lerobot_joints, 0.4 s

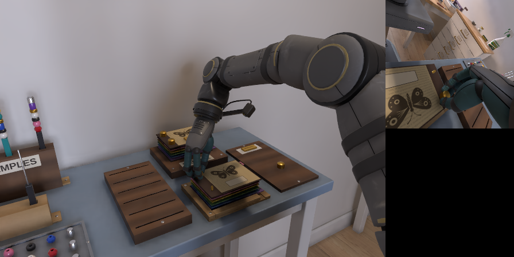R joints 32 45 28 67 12 91 -122, 496 -38 58, 0 0 -100, -38 93 0, 9, tips 11 28 104, 20 49 105, 5 50 105. Torso joints 425. Base. Camera 48 268 399, 77 -50 -40, -55 -84 -2
{"j1.pos": 31.5, "j2.pos": 45.4, "j3.pos": 27.9, "j4.pos": 66.8, "j5.pos": 12.0, "j6.pos": 91.2, "j7.pos": -121.8, "grip.pos": 11, "thumb_x.pos": 10.6, "thumb_y.pos": 27.9, "thumb_z.pos": 104.2, "index_x.pos": 20.2, "index_y.pos": 48.5, "index_z.pos": 104.7, "middle_x.pos": 4.8, "middle_y.pos": 50.3, "middle_z.pos": 105.3, "t1.pos": 425.3, "forward.pos": 0.0, "left.pos": 0.0, "turn_left.pos": 0.0}

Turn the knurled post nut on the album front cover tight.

{"j1.pos": 36.0, "j2.pos": 37.5, "j3.pos": 26.7, "j4.pos": 79.3, "j5.pos": 20.4, "j6.pos": 76.9, "j7.pos": -110.6, "grip.pos": 0, "thumb_x.pos": 15.1, "thumb_y.pos": 46.1, "thumb_z.pos": 97.6, "index_x.pos": 18.9, "index_y.pos": 41.5, "index_z.pos": 102.3, "middle_x.pos": 4.8, "middle_y.pos": 40.3, "middle_z.pos": 100.7, "t1.pos": 425.4, "forward.pos": 0.0, "left.pos": 0.1, "turn_left.pos": 0.0}
